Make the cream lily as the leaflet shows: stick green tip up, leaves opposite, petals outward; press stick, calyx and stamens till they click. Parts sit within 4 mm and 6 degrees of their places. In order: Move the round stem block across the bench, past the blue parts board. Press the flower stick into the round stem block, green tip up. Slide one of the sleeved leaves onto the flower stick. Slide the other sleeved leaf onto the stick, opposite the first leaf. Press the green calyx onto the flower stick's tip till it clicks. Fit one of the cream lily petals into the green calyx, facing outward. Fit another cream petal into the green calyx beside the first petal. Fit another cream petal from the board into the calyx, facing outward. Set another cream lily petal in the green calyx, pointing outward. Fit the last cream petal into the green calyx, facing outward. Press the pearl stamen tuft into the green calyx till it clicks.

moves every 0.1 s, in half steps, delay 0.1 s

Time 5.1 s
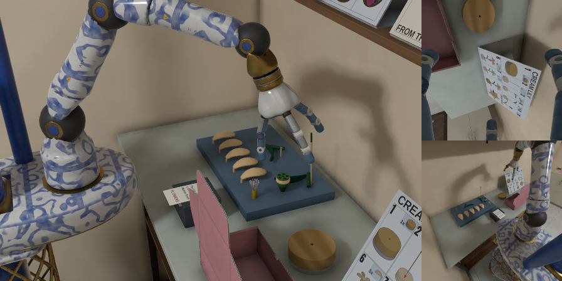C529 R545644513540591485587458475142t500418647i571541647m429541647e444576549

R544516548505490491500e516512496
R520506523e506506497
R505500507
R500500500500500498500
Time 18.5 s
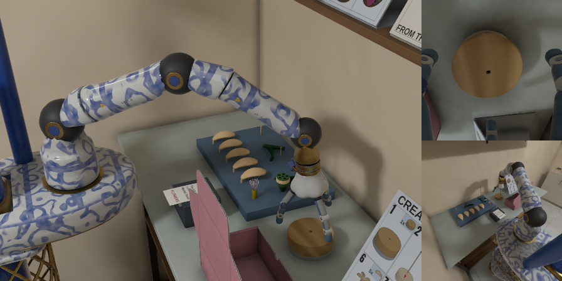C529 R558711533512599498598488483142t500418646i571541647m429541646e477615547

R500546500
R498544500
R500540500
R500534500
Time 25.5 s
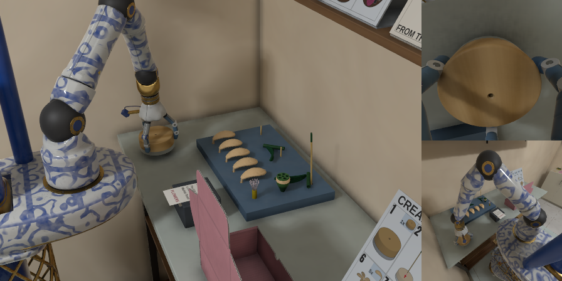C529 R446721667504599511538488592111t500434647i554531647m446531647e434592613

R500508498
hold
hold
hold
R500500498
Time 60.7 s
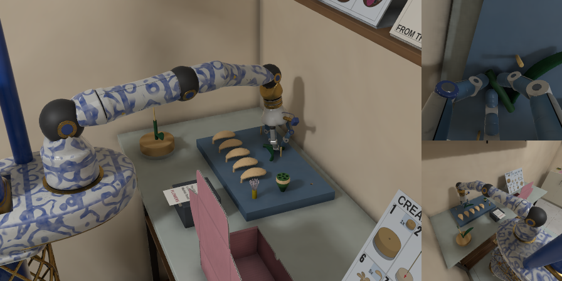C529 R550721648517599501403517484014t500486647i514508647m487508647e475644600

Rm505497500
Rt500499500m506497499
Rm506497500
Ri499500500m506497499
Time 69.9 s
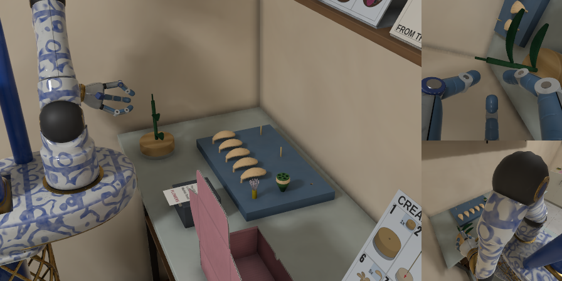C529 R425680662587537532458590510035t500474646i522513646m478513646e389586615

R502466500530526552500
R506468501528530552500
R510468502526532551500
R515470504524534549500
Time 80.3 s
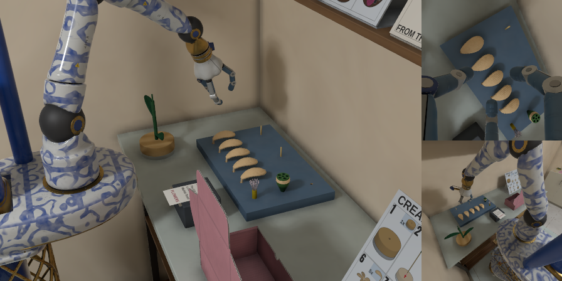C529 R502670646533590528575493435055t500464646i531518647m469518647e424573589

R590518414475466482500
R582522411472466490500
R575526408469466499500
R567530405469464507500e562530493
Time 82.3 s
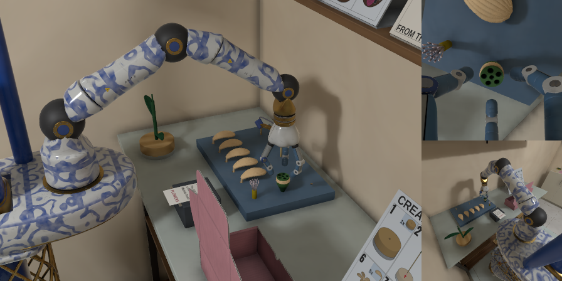C529 R546705587502600499596498528055t500464646i531518647m469518647e473607578

R500532500
R498520500
hold
R500500500
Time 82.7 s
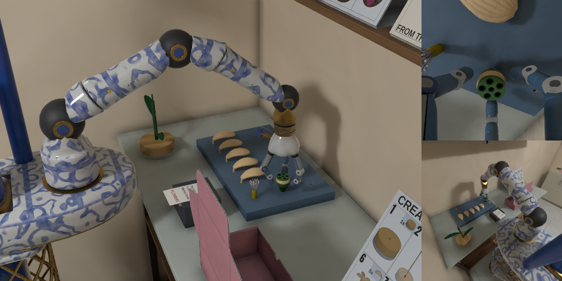C529 R546713587502600498596498528055t500464646i531518647m469518647e474611578

hold
Rt500502500i498499500m503498500
Rt500505500i496497500m505497500
Ri496497500
Rt500505500i496497500m505497500
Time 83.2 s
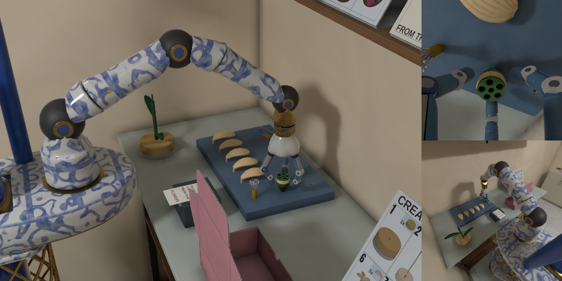C529 R546713587502600499596498528050t500467646i529517647m472516647e474611578

Rt500505500i496498500m505497500
Rt500505500i495498500m505497500
Rt500505500i495498500m505497500
Rt500505500i496498500m505497500
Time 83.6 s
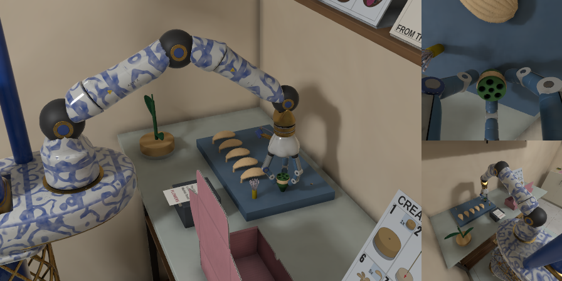C529 R546713587502600499596498528038t500473646i524514647m477513647e474611578

Rt500504499i495497498m506496498
Rt500511495i485491492m516491491
Rt500519491i476486486m525485485
Rt500521490i474485485m527485483
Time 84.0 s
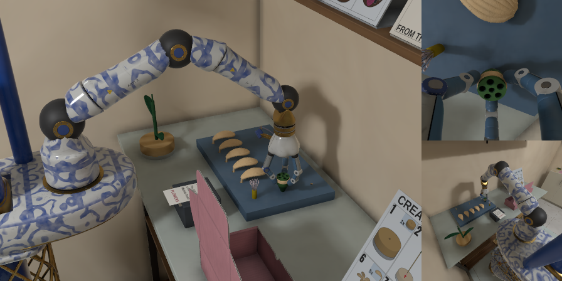C529 R546713587502600499596498528034t500475647i522513646m479512647e474611578

R500496500
R500476500i475486486m526485484
R498456500
R496444501
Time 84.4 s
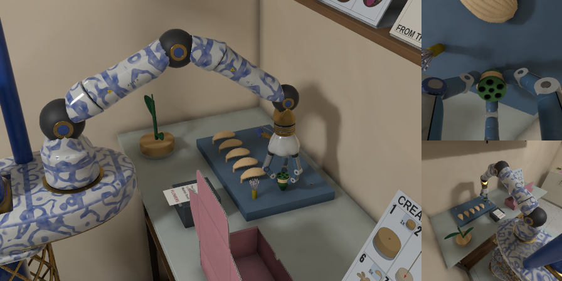C529 R546713587502600499596498528032t500476646i522512646m480512646e474610578

R494440503500498500500
R489426510500494500500
R486412516501488496500
R490402526504480485500
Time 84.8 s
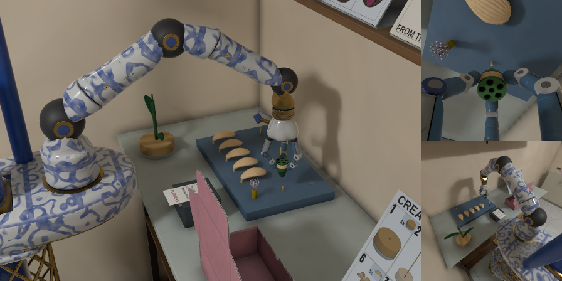C529 R544698587503600499596498529032t500476646i522512646m480512646e470603578

R495400535504472473500i474487486m525484484
R493404548505470465500
R485410559506470461500
R472422571506470461500
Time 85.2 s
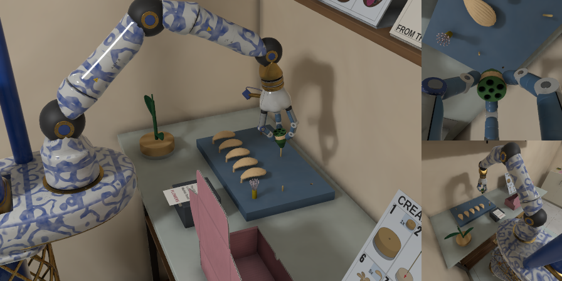C529 R543678595520598504587480546032t500476646i521512646m479512646e457587577

R463432578506470461500
R454444586509470464500
R444452587507470469500
R434460587506470475500
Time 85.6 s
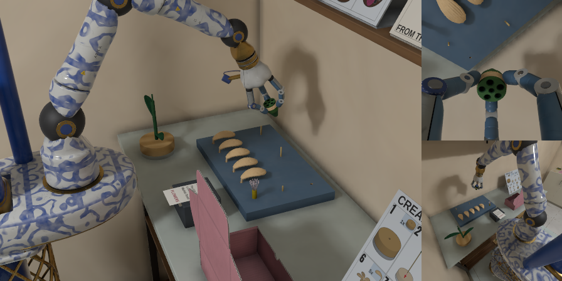C529 R536663612545588516566456561032t500476646i521512646m479511646e439575576

R424468588505470481500
R416476587502470490500
R412480584499470496500
R405484581494468503500
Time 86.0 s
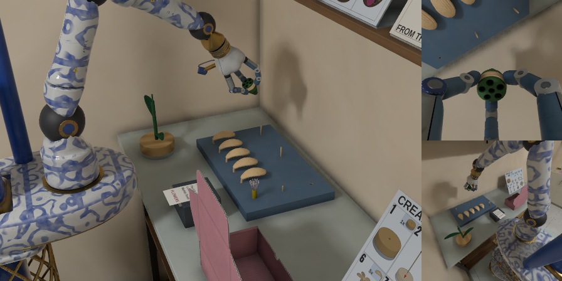C529 R521656630552580530544445571032t500476646i521512646m479511646e426569575

R398490576491468509500
R389496569486468516500
R384498562481470521500
R381502556475470524500
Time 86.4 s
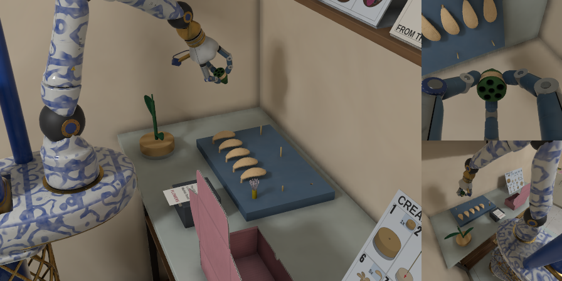C529 R499653647541584535529452583032t500476646i521512646m479511646e419567574

R380506550470468527500
R381508544466468529500
R383508540466470527500
R386508537465478525500
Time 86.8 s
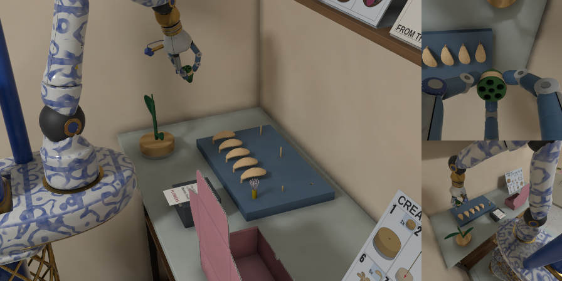C529 R473655657519595523515474595032t500476646i521512646m479511646e419568579

R394506534469484523500
R416508533478492515500
R440514529487498508500
R466526519
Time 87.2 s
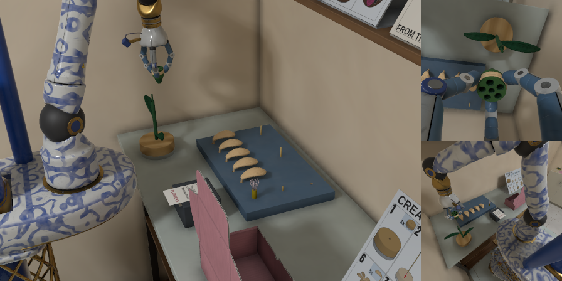C529 R451657664504600504506496600032t500476646i521512646m479511646e421571589

R487536510498500502500
R498526502
R500510500
hold
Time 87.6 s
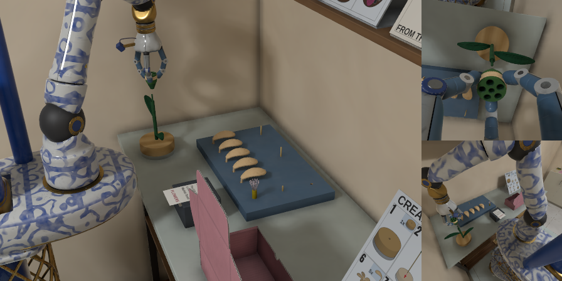C529 R447662666502600501506499600032t500476646i521512646m479511646e422573593

hold
R498510498500498500500
R493518497500496498500
R494522499500496498500
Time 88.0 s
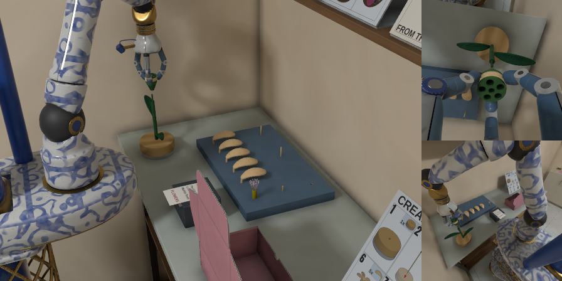C529 R446664666502600501505499600032t500476646i521512646m479511646e422574593

R498520498
R500522498
R502520500
R500512500
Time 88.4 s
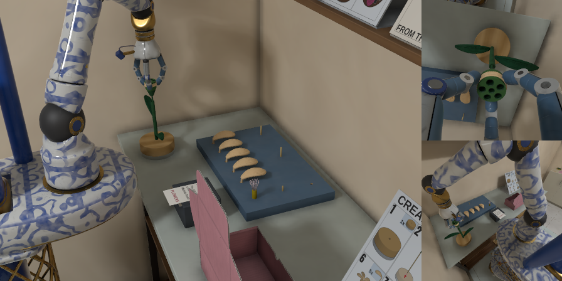C529 R446669666503600501504499600032t500476646i521512646m479511646e422574594

hold
hold
hold
R500506500
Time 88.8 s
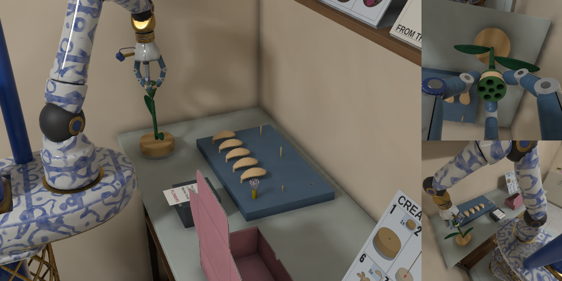C529 R446670666503600501504499600032t500476646i521512646m479511646e422574594

R500512500
R500514500
R502514500t500521489i476487486m526486484
R500514500
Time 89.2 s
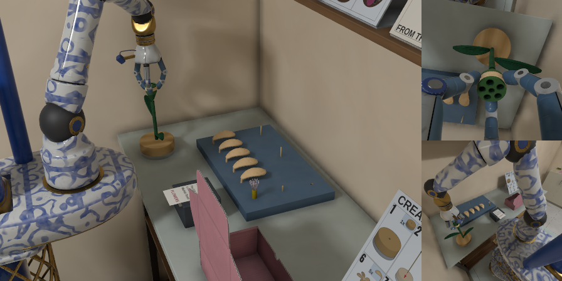C529 R446672666503600501504499600032t500476646i521512646m479511646e423575595

R500516498
R500520498
R500524500
R500522500t500519492i475485486m526484485
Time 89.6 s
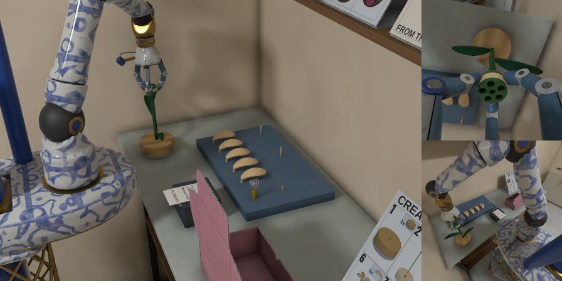C529 R446673666503600502503498600032t500477645i521513645m480513646e423575596

hold
hold
R502514500
R502506500
R500500500
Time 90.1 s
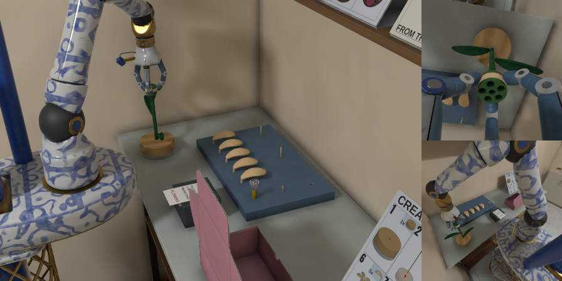C529 R446673666503600501503498600032t500476645i521512645m479512645e423575596

R500494500
hold
R500496500t500517492i478488489m523487487
Rt500519491i476487487m525486485
Rt500517493i478488489m523487488
Rt500514495i482490492m518489491
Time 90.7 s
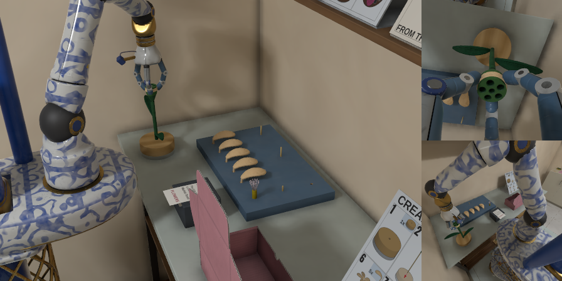C529 R446673666503600501504499600033t500475646i522512646m479512646e423575595

R500498500t500505499i494496498m507496498
R500500500t500499500i501500500m499500500
Ri501501500m499501500
Rt500499499i501501499m499501499
Rt500498499i501501499m499501499
R500496500t500494500i505503500m494503500
R500488500t500493501i506503501
R500478498t500495501i504502501
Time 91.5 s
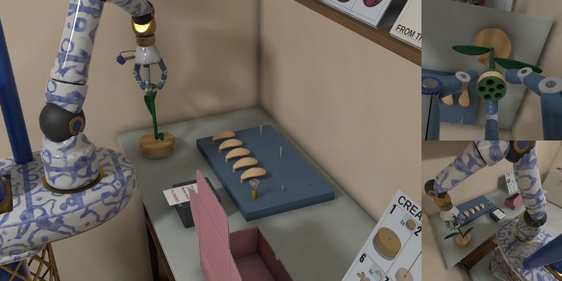C529 R446672666503600501504499600044t500470646i526515645m474515646e423575595

R504458497
R512444496500502500500i501501500
R545452487504514499500m499501500
R582472482512530498500
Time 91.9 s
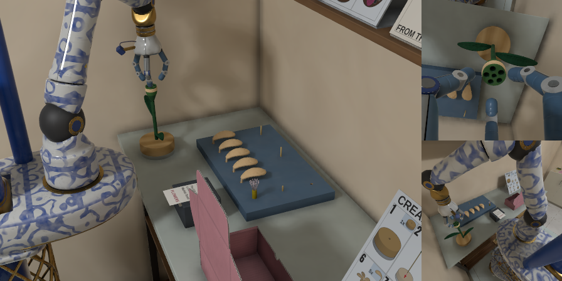C529 R447663665503600502505498600050t500466647i529517646m472516646e422573593

R614492489525542492500
R628508505536548484500
R630522517540552484500
R627536521537552488500
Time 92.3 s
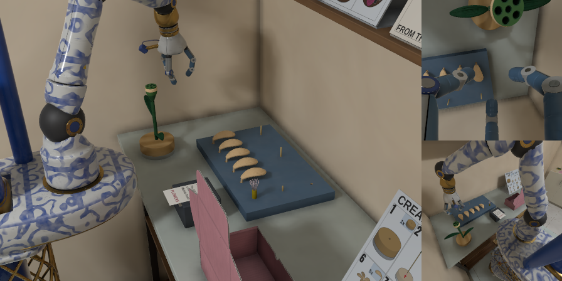C529 R471662665512597519534478591051t500466647i529517646m471517646e425572588

R612552522524550498500e542530534
R596566518513550506500
R574578511499550518500
R561584499486552528500
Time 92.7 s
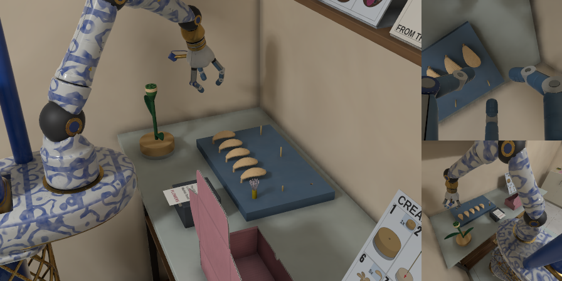C529 R494673669519594527564467569051t500466647i529517646m471517646e434579594

R543590490475552538500
R526594484468550541500
R511598480469542535500
R501598480473530524500
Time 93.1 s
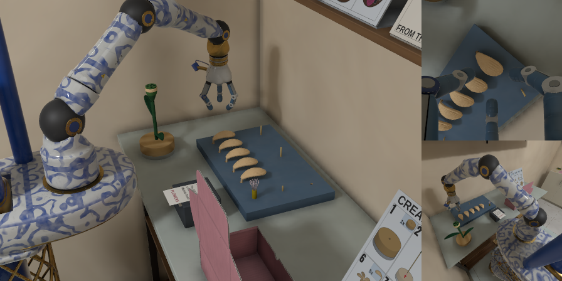C529 R502692666498600504590500543051t500466647i529517646m471517646e448598608

R496584488486516512500
R497564496495506505500
R500534500
hold
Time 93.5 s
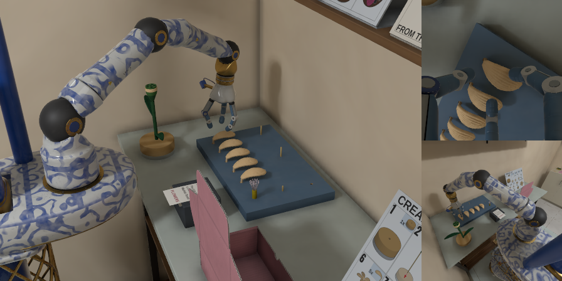C529 R501709664489599495594512533051t500466647i529517646m471517646e455614615

hold
hold
R500516498502500500500
R500532498504502499500
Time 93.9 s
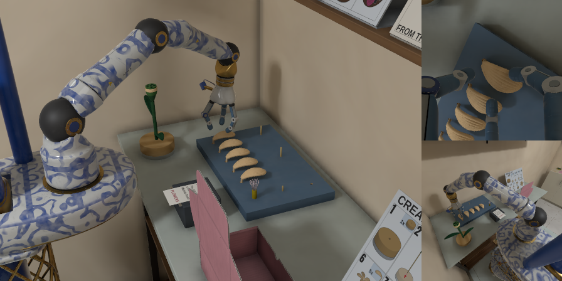C529 R501709664490599496594511533051t500466647i529517646m471517646e455614615

R500536500
R500530500
R500518500
hold
